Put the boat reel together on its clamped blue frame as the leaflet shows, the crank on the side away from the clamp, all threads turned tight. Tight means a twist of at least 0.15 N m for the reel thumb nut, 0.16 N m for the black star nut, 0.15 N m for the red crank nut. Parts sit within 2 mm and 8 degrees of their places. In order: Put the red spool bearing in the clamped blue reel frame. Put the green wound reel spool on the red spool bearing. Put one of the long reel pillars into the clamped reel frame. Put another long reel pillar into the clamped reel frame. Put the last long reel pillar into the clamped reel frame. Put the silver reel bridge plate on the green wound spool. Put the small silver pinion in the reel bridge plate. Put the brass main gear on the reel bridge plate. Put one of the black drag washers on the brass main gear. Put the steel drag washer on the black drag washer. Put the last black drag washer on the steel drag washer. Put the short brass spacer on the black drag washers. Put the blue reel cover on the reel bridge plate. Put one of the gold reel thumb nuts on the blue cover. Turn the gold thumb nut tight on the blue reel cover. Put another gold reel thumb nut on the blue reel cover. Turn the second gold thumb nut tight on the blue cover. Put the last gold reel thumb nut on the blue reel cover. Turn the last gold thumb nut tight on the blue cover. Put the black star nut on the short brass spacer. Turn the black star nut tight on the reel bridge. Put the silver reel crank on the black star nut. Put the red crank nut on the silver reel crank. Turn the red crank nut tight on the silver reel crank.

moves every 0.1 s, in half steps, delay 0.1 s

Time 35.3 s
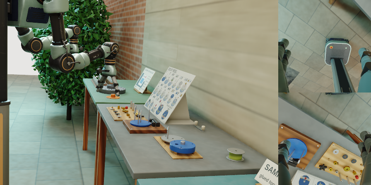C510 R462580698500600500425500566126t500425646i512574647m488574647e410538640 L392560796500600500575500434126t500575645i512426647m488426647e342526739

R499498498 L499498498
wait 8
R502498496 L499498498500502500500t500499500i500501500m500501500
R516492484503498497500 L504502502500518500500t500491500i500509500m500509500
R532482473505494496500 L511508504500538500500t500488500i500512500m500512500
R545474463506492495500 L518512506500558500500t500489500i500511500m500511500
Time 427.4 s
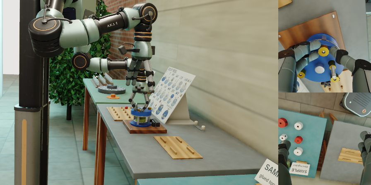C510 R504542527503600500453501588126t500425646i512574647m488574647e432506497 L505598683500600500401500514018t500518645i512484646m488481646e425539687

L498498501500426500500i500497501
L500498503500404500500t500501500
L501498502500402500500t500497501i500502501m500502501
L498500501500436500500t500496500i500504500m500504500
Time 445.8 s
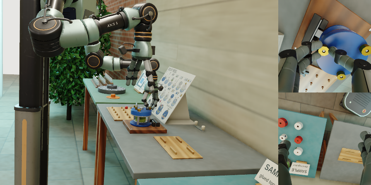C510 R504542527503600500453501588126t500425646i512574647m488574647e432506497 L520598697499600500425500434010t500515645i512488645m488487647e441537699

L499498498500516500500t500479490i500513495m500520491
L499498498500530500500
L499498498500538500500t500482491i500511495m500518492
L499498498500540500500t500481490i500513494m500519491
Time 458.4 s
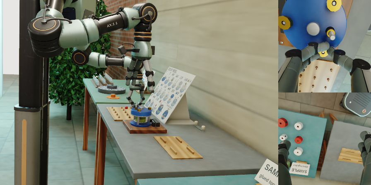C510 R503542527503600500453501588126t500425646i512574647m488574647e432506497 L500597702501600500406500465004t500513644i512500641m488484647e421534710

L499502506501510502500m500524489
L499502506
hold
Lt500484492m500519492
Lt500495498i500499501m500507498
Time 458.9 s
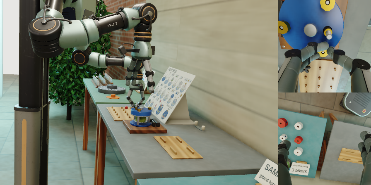C510 R503542527503600500453501588126t500425646i512574647m488574647e432506498 L500597702500600500404500472004t500512644i512499642m488483647e421534710

L499502508500496500500t500501500i500499500m500499500
L499502508500468500500t500502500i500497500m500498500
L499502508500438500500t500503500i500495501m500497500
L499500508500420500500t500503500i500493502m500496500
L499500508500424500500t500502501i500491507m500501500
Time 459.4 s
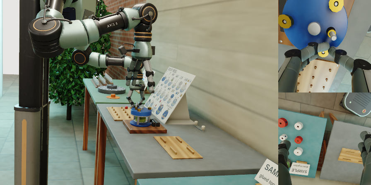C510 R504542527503600500453501588126t500425646i512574647m488574647e432506498 L501598702500600500412500452008t500516645i512501640m488481647e421534710

L498500507500450500500i500492508m500501500
L498502507t500501501m500501500
L498504507501494502500i500494506
Lt500491497i500495503m500507498
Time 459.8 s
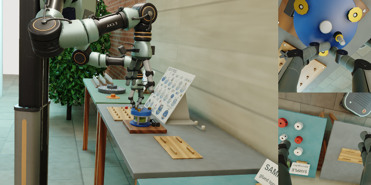C510 R503542527503600500453501588126t500425646i512574647m488574647e432506498 L501597702501600499434500425009t500518646i512502642m488481647e422534711

Lt500482493i500501500m500514495
Lt500476488i500506496m500520492
Lm500517493
L497504505500502500500t500480490i500506497m500518493
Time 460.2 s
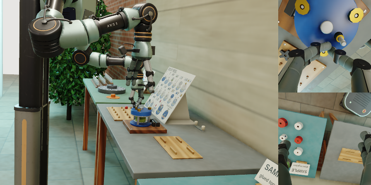C510 R504542527503600500453501588126t500425646i512574647m488574647e432506498 L501597702500600500435500424002t500513644i512504641m488484646e422534710

L497504505500516500500i500504498
L498504504500530500500
L497502505500538500500
L497502505500540500500
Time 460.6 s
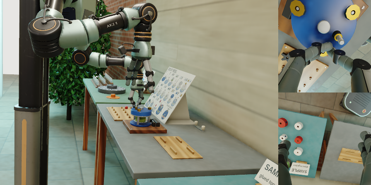C510 R503542527503600500453501588126t500425646i512574647m488574647e432506498 L501597702500600500427500432001t500512644i512506640m488484646e422534710

L497504505500540500500
L499504506500540500500
L501502504500540500500
L503502503500540500500
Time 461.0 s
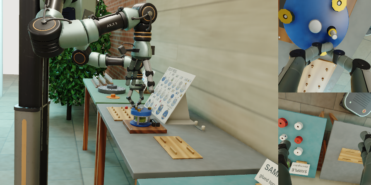C510 R503542527503600500453501588126t500425646i512574647m488574647e432506498 L500597703500600500411500455000t500511643i512507640m488484646e421534710

L503502500500540500500
L503502500499538498500
L503502500499526498500
hold
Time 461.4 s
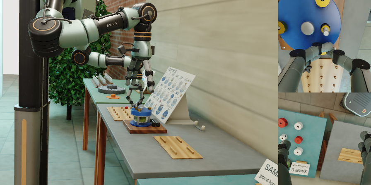C510 R503542527503600500453501588126t500425646i512574647m488574647e432506498 L499597703499600500402499481000t500511643i512507640m488485646e421534711

hold
hold
Lt500491496i500502499m500509497
L506498498t500499500i500500501m500501500
L506494498t500501500i500498500m500498500
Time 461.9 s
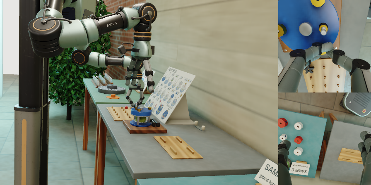C510 R503542527503600500453501588126t500425646i512574647m488574647e432506498 L499597703499600500401499485000t500511644i512507640m488485646e421534711

L506490498t500502500i500496500m500497500
L503484497t500503500i500494501m500496500
L502480499t500507500i500484503m500492500
L497478500t500508501i500484504m500493500
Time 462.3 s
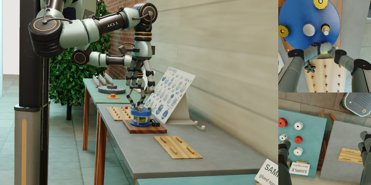C510 R504542527503600500453501588126t500425646i512574647m488574647e432506498 L500595703500600500401500486005t500515644i512503640m488482646e421533711

L496474501t500507501i500478505m500497500
L496470501t500504501i500483504
L498470501
L498474501t500502500i500494501
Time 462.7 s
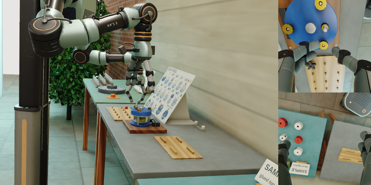C510 R504542527503600500453501588126t500425646i512574647m488574647e432506497 L500590703500600500401500486026t500523645i512482646m488477646e421532713

L498480501
L498488501t500501500
hold
hold
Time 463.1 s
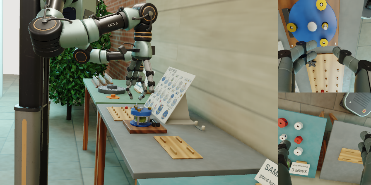C510 R504542527503600500453501588126t500425646i512574647m488574647e432506498 L500586703500600500401500486029t500524645i512478646m488477646e422531716

L501494514500514500500t500501500i500498500m500499500
L505494532500532500500t500502500i500497500m500497500
L509508549500550500500
L510526559499562498500t500503500i500497500m500497500
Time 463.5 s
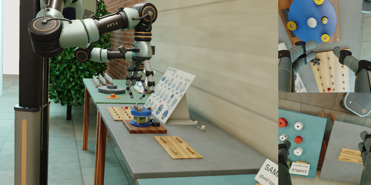C510 R504542527503600500453501588126t500425646i512574647m488574647e432506498 L501586707500600500400500500032t500525645i512476646m488476646e423530719

L509538565499568498500
L511542566500568500500t500503500i500497500m500497500
L511542564500566500500
L511544564502568499500t500503500i500497500m500497500
